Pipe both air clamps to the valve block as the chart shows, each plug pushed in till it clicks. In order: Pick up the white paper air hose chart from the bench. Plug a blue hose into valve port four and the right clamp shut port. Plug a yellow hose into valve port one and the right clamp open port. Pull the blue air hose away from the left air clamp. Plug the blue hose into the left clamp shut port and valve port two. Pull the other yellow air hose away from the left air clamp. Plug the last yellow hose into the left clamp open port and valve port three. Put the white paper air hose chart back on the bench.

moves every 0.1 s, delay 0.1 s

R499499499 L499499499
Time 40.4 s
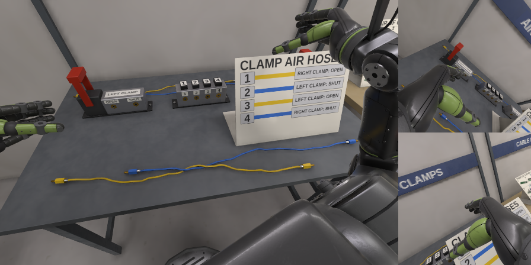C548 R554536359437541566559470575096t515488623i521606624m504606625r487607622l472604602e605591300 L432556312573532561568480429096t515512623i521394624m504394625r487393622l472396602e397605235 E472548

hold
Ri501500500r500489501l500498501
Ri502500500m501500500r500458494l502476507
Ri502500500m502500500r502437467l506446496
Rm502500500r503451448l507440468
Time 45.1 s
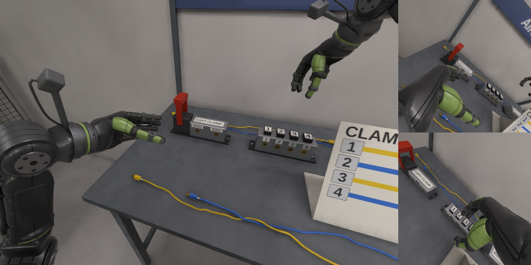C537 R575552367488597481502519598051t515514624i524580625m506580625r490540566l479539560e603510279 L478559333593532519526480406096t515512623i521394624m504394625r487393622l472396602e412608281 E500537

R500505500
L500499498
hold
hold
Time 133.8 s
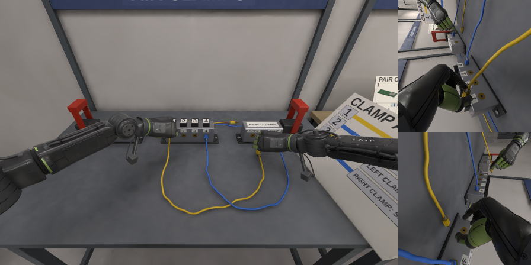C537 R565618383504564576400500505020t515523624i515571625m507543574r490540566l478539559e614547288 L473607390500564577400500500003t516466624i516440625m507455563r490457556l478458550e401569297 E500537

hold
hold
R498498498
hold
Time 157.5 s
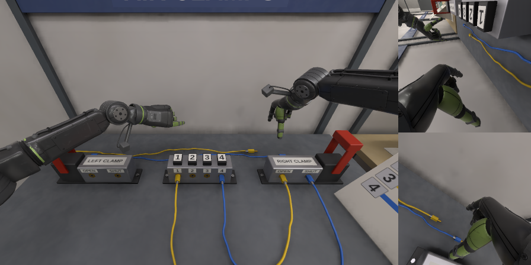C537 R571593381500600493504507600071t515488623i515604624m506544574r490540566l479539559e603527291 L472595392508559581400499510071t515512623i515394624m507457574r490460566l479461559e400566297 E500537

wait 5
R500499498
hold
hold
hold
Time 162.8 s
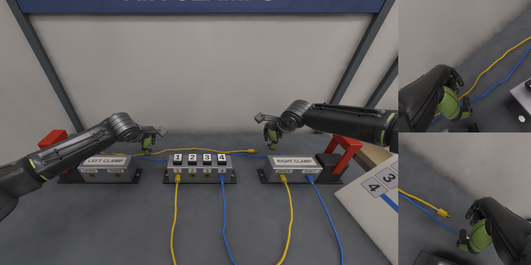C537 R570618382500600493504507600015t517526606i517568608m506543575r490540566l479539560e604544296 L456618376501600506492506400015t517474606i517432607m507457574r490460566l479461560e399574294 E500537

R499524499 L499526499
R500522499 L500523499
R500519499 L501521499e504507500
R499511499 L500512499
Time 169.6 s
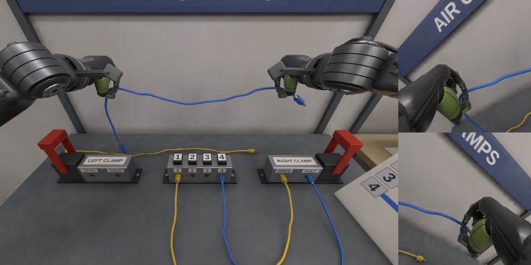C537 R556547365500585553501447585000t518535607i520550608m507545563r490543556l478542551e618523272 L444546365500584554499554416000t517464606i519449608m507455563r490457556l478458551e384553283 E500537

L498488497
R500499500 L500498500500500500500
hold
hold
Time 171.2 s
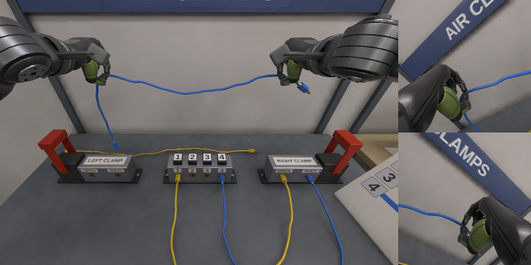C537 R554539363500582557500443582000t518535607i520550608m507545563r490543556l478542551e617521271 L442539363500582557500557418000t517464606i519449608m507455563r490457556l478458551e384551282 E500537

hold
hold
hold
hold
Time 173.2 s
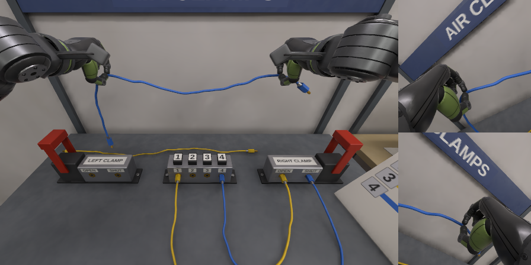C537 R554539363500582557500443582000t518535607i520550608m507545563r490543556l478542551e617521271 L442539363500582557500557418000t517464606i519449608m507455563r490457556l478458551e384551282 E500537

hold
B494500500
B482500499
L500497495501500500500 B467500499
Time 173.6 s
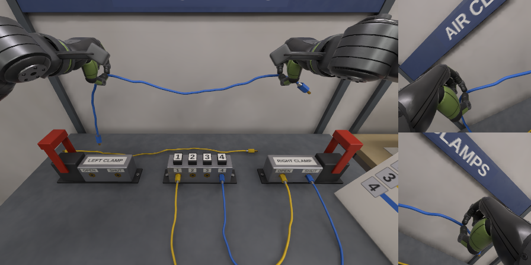C537 R554539363500582557500443582000t518535607i520550608m507545563r490543556l478542551e617520270 L442539363500583556500556417000t517464606i519449608m507455563r490457556l478458551e384551281 E500537

B454499499
B445499499
B441500498
B442500498
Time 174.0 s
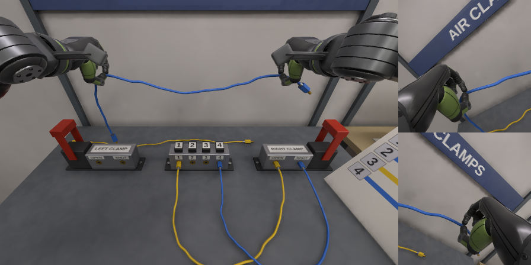C537 R554538362500582558500442582000t518535607i520550608m507545563r490543556l478542551e618520267 L442538362500582558500558418000t517464606i519449608m507455563r490457556l478458551e384551279 E500537

B447499498
B457499499
B469500499
B483500500
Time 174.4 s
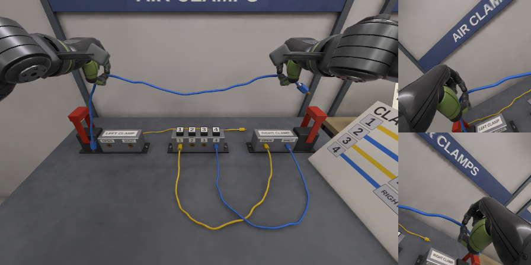C537 R554539364500582557500443582000t518535607i520550608m507545563r490543556l478542551e617521273 L442538364500582557500557418000t517464606i519449608m507455563r490457556l478458551e384551284 E500537

hold
R500502505
hold
hold
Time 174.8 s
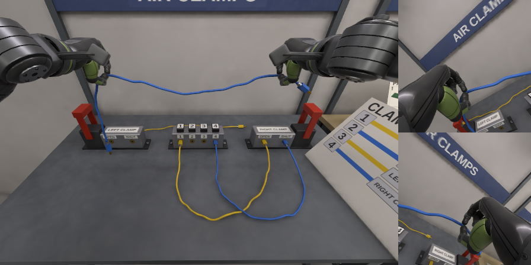C537 R554539364500582557500443582000t518535607i520550608m507545563r490543556l478542551e617521272 L442539364500582557500557418000t517464606i519449608m507455563r490457556l478458551e384551283 E500537

hold
hold
hold
hold
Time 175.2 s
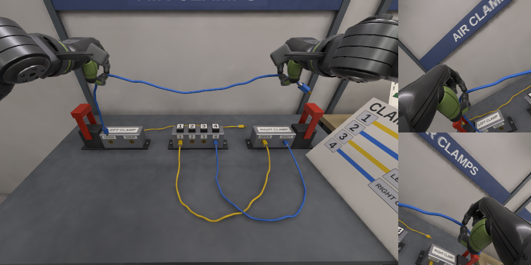C537 R554539363500582557500443582000t518535607i520550608m507545563r490543556l478542551e618521271 L442538363500582557500557418000t517464606i519449608m507455563r490457556l478458551e384551282 E500537

R500500500 L500499500
hold
L500498498
hold
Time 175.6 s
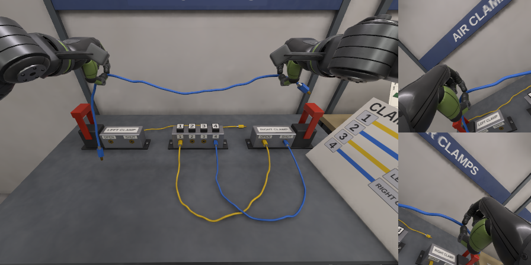C537 R554539363500582557500443582000t518535607i520550608m507545563r490543556l478542551e618521271 L442538363500582557500557418000t517464606i519449608m507455563r490457556l478458551e384551282 E500537

hold
hold
hold
hold
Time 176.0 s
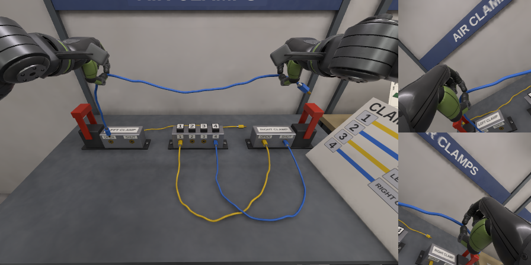C537 R554539363500582557500443582000t518535607i520550608m507545563r490543556l478542551e618521271 L442538363500582557500557418000t517464606i519449608m507455563r490457556l478458551e384551282 E500537

hold
hold
hold
hold
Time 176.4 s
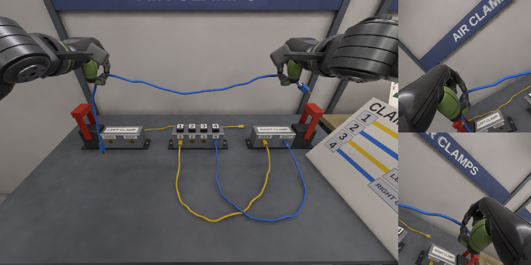C537 R554539363500582557500443582000t518535607i520550608m507545563r490543556l478542551e618521271 L442538363500582557500557418000t517464606i519449608m507455563r490457556l478458551e384551282 E500537

hold
hold
hold
hold
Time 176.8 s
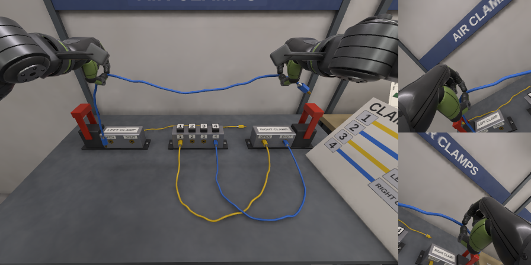C537 R554539363500582557500443582000t518535607i520550608m507545563r490543556l478542551e618521271 L442538363500582557500557418000t517464606i519449608m507455563r490457556l478458551e384551282 E500537

hold
hold
hold
hold
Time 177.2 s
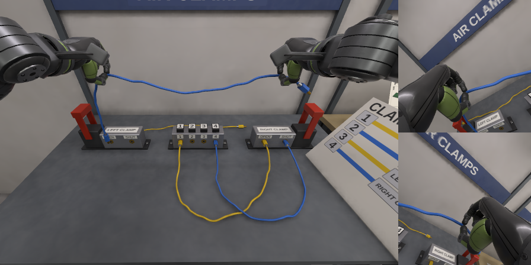C537 R554539363500582557500443582000t518535607i520550608m507545563r490543556l478542551e618521271 L442538363500582557500557418000t517464606i519449608m507455563r490457556l478458551e384551282 E500537

hold
hold
hold
hold
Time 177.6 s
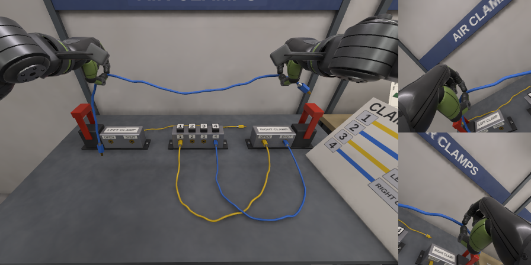C537 R554539363500582557500443582000t518535607i520550608m507545563r490543556l478542551e618521271 L442538363500582557500557418000t517464606i519449608m507455563r490457556l478458551e384551282 E500537

hold
hold
hold
hold
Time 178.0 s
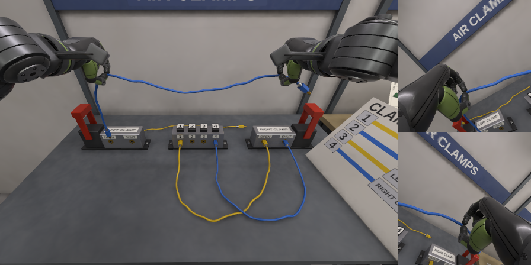C537 R554539363500582557500443582000t518535607i520550608m507545563r490543556l478542551e618521271 L442538363500582557500557418000t517464606i519449608m507455563r490457556l478458551e384551282 E500537

hold
hold
R488517498498500500500 L488518497498500500500
R476536498495500500500 L476537496495500500500
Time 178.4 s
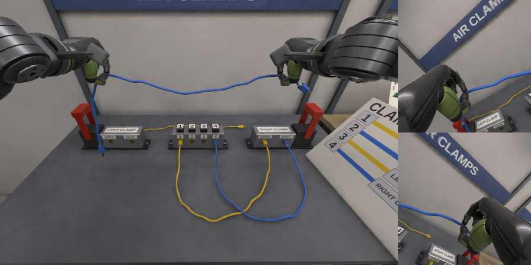C537 R554539363500582557500443582000t518535607i520550608m507545563r490543556l478542551e618521271 L442538363500582557500557418000t517464606i519449608m507455563r490457556l478458551e384551282 E500537

R469544498494500500500e484501523 L470545497493500500500
R469544498494499500500e482501524 L470545497493500500500
R471545497493499500500e479503526 L472546496494500500500
R474544496493500500500e480506526 L475545495494500500500
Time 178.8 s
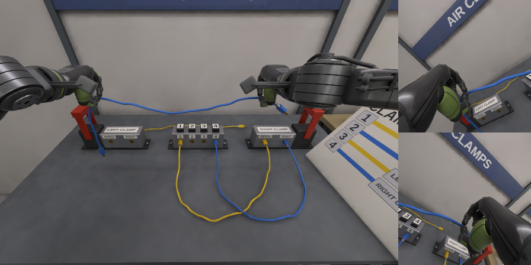C537 R543557362500586550500450586000t518535607i520550608m507545563r490543556l478542551e612521280 L431557362500587549500549413000t517464606i520449608m507455563r490457556l478458551e377557271 E500537

R481547494494500500500e484510522 L482547493493500500500
R489549492494500500500 L491549490494500500500
R502549488495500500500 L505548487495500500500
R515547485495500500500 L517546484495500500500
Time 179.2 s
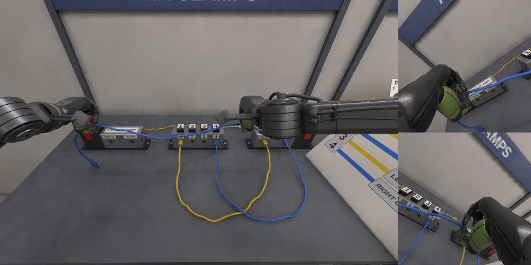C537 R534577360500591542500458591000t518535607i520550608m507545562r490543556l478542551e605526290 L423578359500591541500541409000t517464606i520449608m507455563r490457556l478458551e373561261 E500537

R525544483496500500500e518522493 L526543482496500500500
R529542482496499500500e520521488 L529542481496500500500
R529540481497499500500e522523485 L529541482496500500500
R529541481496500500500 L529542482496500500500
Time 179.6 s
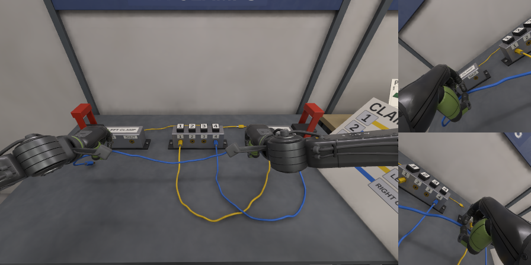C537 R543597353500593536500464593000t518535607i520550608m507545562r490543556l478542551e612535288 L432597352500593536500536407000t517464606i520449608m507455563r490457556l478458551e373566261 E500537

R525541481495500500500e521531484 L527540482496500500500e508516513
R520540481495500500500e516528486 L524537482495500500500
R512538482494500500500 L520535483494500500500
R504535483493500500500 L517534483492500500500
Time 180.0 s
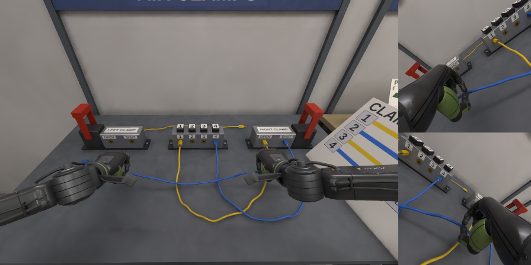C537 R553615345500596529500471596000t518535607i520550608m507545562r490543556l478542551e620547281 L443615344500596529500529404000t517464606i520449608m507455563r490457556l478458551e377573266 E500537

R499534483492500500500e500521502 L514532484492500500500
R497531484492500500500 L512529485493500500500
R498519489t500507496i500497496m500499503r500499502l500499501 L507517490496500500500t501495498i501503496m500500502r500501502l500501501
Rt500497498i499510499m500498507r500499504l501499503 L502506495t500505500i499490499m500501507r500502506l500501503
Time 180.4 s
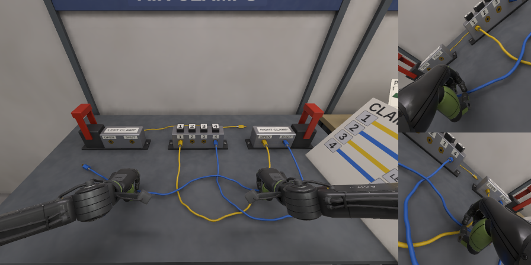C537 R553630337500598519500481598000t518535607i520550608m507545562r490543556l478542551e620555281 L450629337500598519500519402000t517464606i520449608m507455563r490457556l478458551e380580269 E500537

Rt500490500i498518500m500499507r500496507l501498507 Lt499511501i497482500m500502508l501503506
Rt499487502i497519501r500498507l500499504 Lt499513502i497481500m500500506l501502507
Rt499491502i498511501m500500506r500499505 Li498489500m500500505r500500502
Rt500497500r500501503l500500502 L500499500t500503500i500497500r500500502
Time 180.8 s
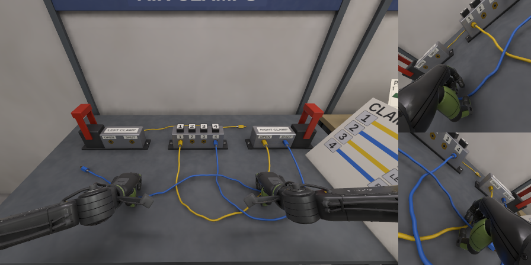C537 R553632336500598518499482598014t517526607i517567608m507543570r490540563l479540557e620556282 L450631336500598518500518402014t517474607i517433608m507457571r490459562l479461557e381581269 E500537

Rt500500499r500500502 Lr500500502
Lr500500502
Rl500500501 Lr500500502
hold
Lr500501501
R500496499 L500496499
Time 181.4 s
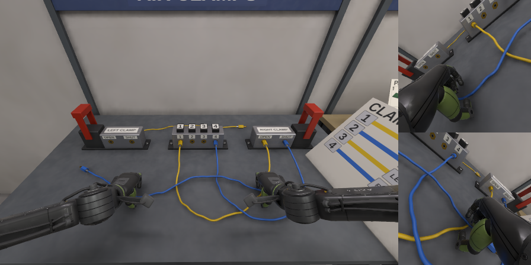C537 R553632336500598518499482598018t517524607i517571608m507543575r490540566l478540559e620556282 L450631336500598518500518402018t517477607i517430608m507457574r490459565l479461559e381581270 E500537

R500481499l501499501 L500481499
R500464499 L500464499
R500455499e505476491 L500455499
R500458499 L500458499
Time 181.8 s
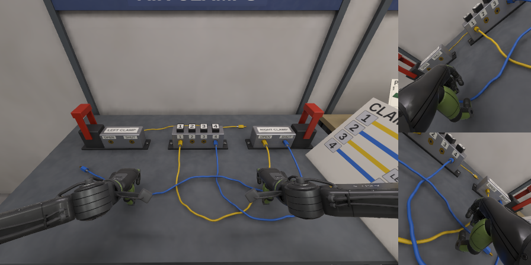C537 R553624336500598518499482598018t517524607i517571608m507543575r490540566l479539560e622553279 L450624336500598518500518402018t517477607i517430608m507457574r490460566l479461559e380578270 E500537

R500473499 L501473499
hold
hold
hold
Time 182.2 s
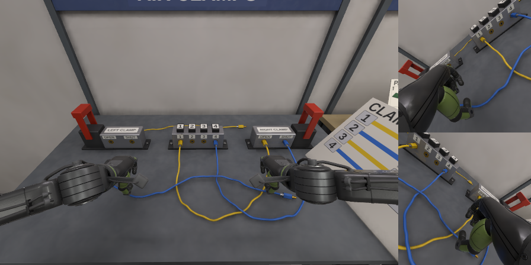C537 R553613336500598518499482598018t517524607i517571608m507543575r490540566l479539560e623547277 L450612336500598518500518402018t517477607i517430608m507457574r490460566l479461559e380574272 E500537

L500499499
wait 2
L500499500
hold
L500499500
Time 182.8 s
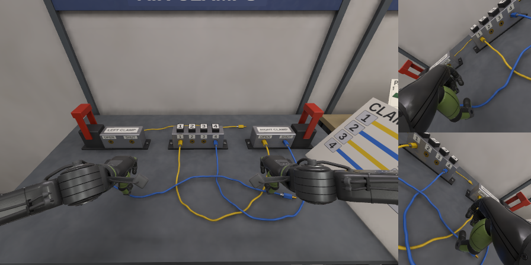C537 R553613336500598518499482598018t517524607i517571608m507543575r490540566l479539560e623547277 L450612336500598518500518402018t517477607i517430608m507457574r490460566l479461559e380574272 E500537

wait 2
Lt500500501i499499502
Lt501505508i498492510
Lt500517516i497479516
Lt501529515i499472513
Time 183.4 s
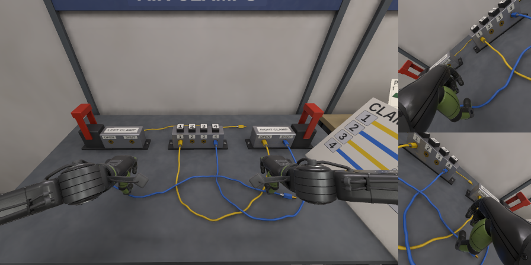C537 R553613336500598518499482598018t517524607i517571608m507543575r490540566l479539560e623547277 L450612336500598518500518402021t517478609i516427612m507457574r490460566l479461559e380574272 E500537

Lt499528507i501479505
Lt498517500i501487499
Lt497508499
hold
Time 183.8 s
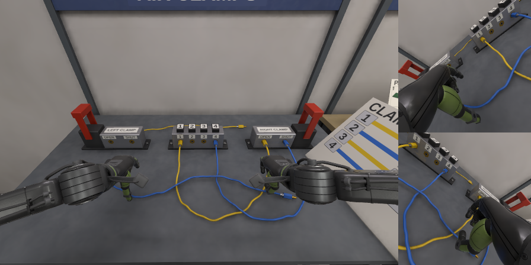C537 R553613336500598518499482598018t517524607i517571608m507543575r490540566l479539560e623547277 L450612336500598518500518402067t517509624i515397624m507457574r490460566l479461559e380574272 E500537

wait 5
Rt500499502i499501503
Rt501493510i498510512
Rt501480517i498523516
Rt501470514i499530511
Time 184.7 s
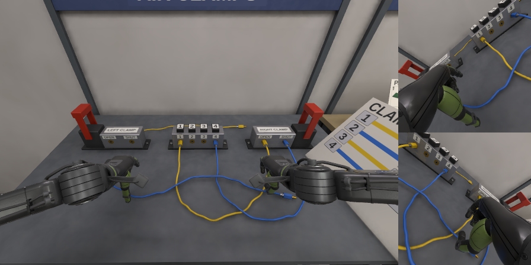C537 R553613336500598518499482598022t517521610i516574614m507543575r490540566l479539560e623547277 L450612336500598518500518402071t515512623i515394623m507457574r490460566l479461559e380574272 E500537

Rt500474506i501519504
Rt497486500i501510499
Rt497494498
hold
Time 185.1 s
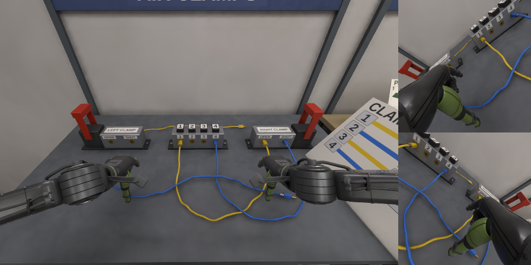C537 R553613336500598518499482598068t517490624i515604624m507543575r490540566l479539560e623547277 L450612336500598518500518402071t515512623i515394623m507457574r490460566l479461559e380574272 E500537

hold
hold
hold
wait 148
R505498499498503494500t500504501i500498501 L485499505500503507500t500496501i500504501
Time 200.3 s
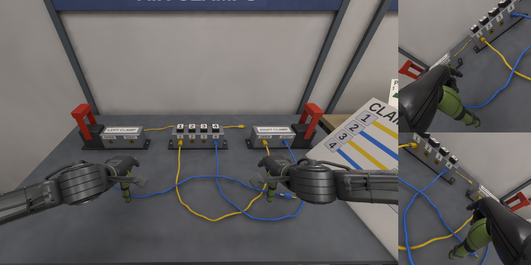C537 R553613336500598518499482598071t515488623i515604624m507543575r490540566l479539560e623547277 L450612336500598518500518402071t515512623i515394623m507457574r490460566l479461559e380574272 E500537

R510498499496506487500t500518502i500488501 L471498512500505514500t501483502i500518502
R511498499495506485500 L464499515501506516500
R511498499494506485500t500513500i500488500 L465499514501507516500t500487500i500513500
R512498498494507484500t500510500i500489500 L464499514501507517500t500489500i500511500
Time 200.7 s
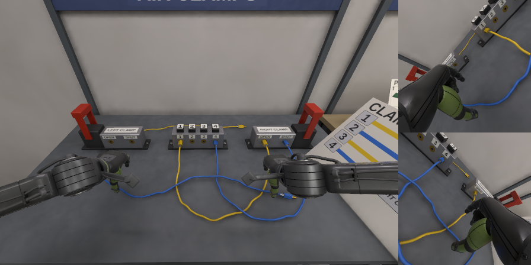C537 R558613336518598511504488599049t515504625i515592625m507543575r490540566l479539560e619544282 L438612342483597519490517402048t516497625i515411625m507457574r490460566l479461559e378571269 E500537

R512498498495507484500t500512500i500488500e481488518 L466499514501507516500t500488500i500512500e494489491
R512498498495506485500t500513500i500489500e480489517 L466499514501507516500t500487500i500512500
R513499498495506485500t500510500i500488500 L465499514501506516500t500490500i500505500
R513499498495506484500t500499500i500498500 L465500514501506517500t500493500i500505500
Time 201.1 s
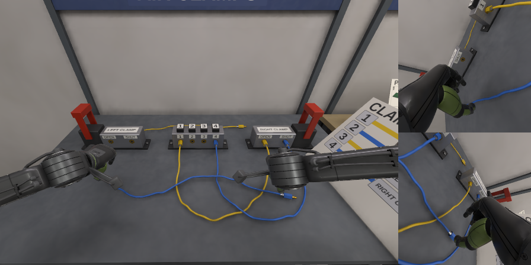C537 R564612335540591501511494599028t515518625i515577626m507543575r490540566l479539560e612540289 L422612348462590523475514404026t515483625i515425625m507457574r490460566l479461559e375567265 E500537

R513500498495506484500t500505499i500492499m500500498r500500498l500501499 L466500513501507517500t500499499i500505499
R513500498495506485500t500500499i500498500m499500500r500501500l500501500 L466499513501507516500t500498500i500503500
R513500498495507485500t501507499i501492499m500500499r500500499l500500499 L465499514501507516500t500495499i500505499
R513500498495507485500t500502500i500500501m500500501r500500501l500500501 L466500513501507516500t500499500i500500501
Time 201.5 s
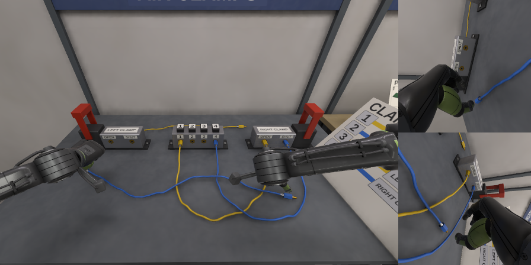C537 R571612334560580490519498598021t515521624i515571625m506543574r490540566l479540559e604538295 L406612355444578528463507407020t515478624i515429625m507457574r490460566l479461559e374566262 E500537

R513503499495506485500t500505500i500495499m500501500r500500499l500499500e481500513 L467502513502506516500t500495499i500505499m500500499
R511512499496504488500t499499501i499502500m500501501r500500501 L476512509501505512500t500502500i500498500m499500500
R507520499497503492500 L486520505501503507500
R504515499 L495515502
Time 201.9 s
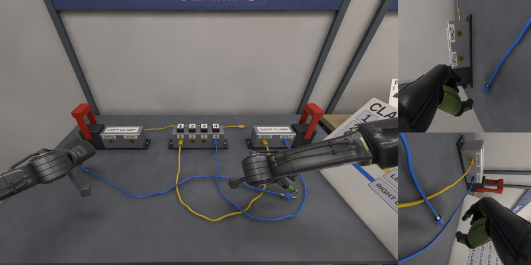C537 R576615334573565480527500596018t515524624i515569625m506544574r490540566l479539559e597539301 L394616360433565534455500411016t515476624i515431625m506457574r490460566l479461559e373566260 E500537

R502505499
hold
L501498498
hold
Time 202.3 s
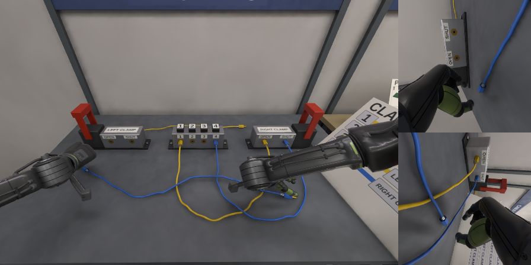C537 R577617334574564479528500596020t515522625i515570625m506544574r490540566l479539559e595542302 L393618361432564535454500411019t515477624i515429625m506457574r490460566l479461559e373567261 E500537

hold
R501500500
hold
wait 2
R498511500497498501500 L502510503497501502500
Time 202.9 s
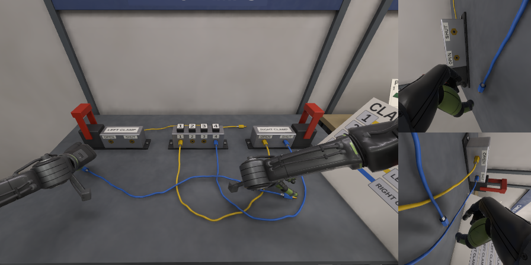C537 R577618334574564479528500596020t515522625i515570625m506544574r490540566l479539559e595542302 L393618361432564535454500411019t515477624i515429625m506457574r490460566l479461559e373567260 E500537

R495523501494496501500 L502522507494501504500
R496525501495496501500 L502524506495501503500
R499519500 L501519502
R501513498e495506503 L501513498
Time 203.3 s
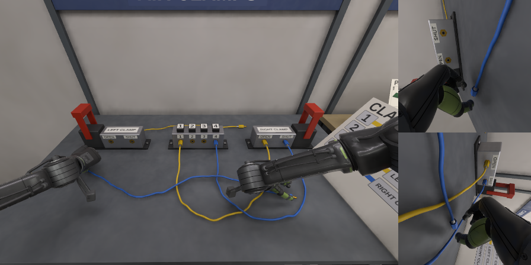C537 R575625334574564478524506597020t515522625i515570625m506544574r490540566l479539559e593547304 L393626363430564532454494412019t515477624i515429625m506457574r490460566l479461559e376570264 E500537

R501509498 L501508497
L501503499500500500500
hold
R501501500 Li500500501
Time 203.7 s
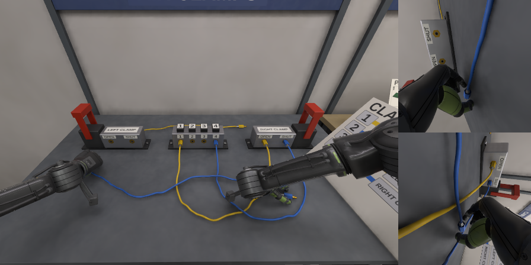C537 R575629334574564478523506597020t515522625i515571625m506544574r490540566l479539559e592548305 L393629363430564532453494412019t515477624i515429625m506457574r490460566l479461559e376572265 E500537

hold
Rt500507499i500496500 Lt500496501i500503501
Li500505500
Rt500506500i500495500 Lt500496500i501506500
Rt500503500i501495500 Lt500494500i501507500
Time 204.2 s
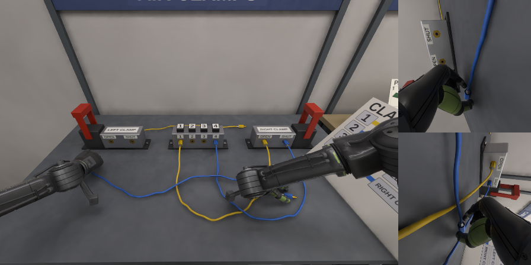C537 R575629335574564479523506597014t515527624i514569625m506544574r490540566l479539559e592549305 L393629363430564533453494412016t515475625i514431626m506457574r490460566l479461559e376572266 E500537

Rt500503500i501494500 Li501507500
Rt500504500i501493500 Lt500495500i501509499
Ri501493499 Lt500495500i502510499
Rt500504500i501491499 Lt499495500i501509499
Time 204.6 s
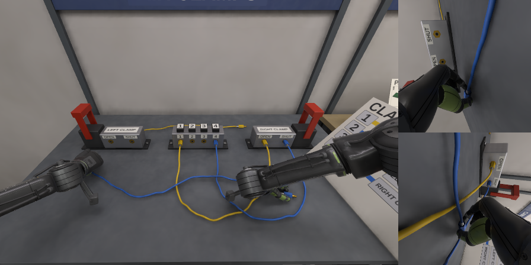C537 R575629335574564479523505597009t515531624i515566626m506544574r490540566l479539559e592548305 L393629363430564533453494412007t515469625i515436626m506457574r490460566l479461559e376572265 E500537

Rt500504500i501492499 Lt500496499i501507498
Rt500503499i501494498 Lt502486495i503516494m501500498r500499498l500499498
Rt501513496i502485495m500500497r500500498l500501498 Lt503477490i505524489m501500497r500500497l501500497
Rt502522491i504477490r500500497l501500497 Lt503475489i505526488m500500497l501500497
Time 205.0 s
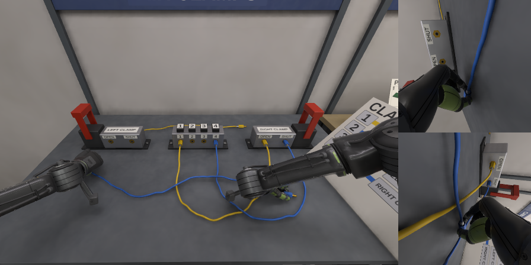C537 R575629335574564479523505597005t515533625i515563626m506544574r490540566l479539559e592548305 L393629363430564533453494412004t515467625i515440626m506457574r490460565l479461559e376572265 E500537

R500500498t503524490i505475490m500500497r500500497l501501497 Lt502475490i505525489m500500497r500500497l501500498
R495497499t503523490i505475489m500500497r500500497l501501497 L500497498m500500497r500500497l500500498
R490492501m500500497r500500497 L500492497m500500497l500500498
R484490503t501520493i504479492m500500497r500500497l500500498 L500485498t502478492i504521491m500500497r500500497l500500498e498492499
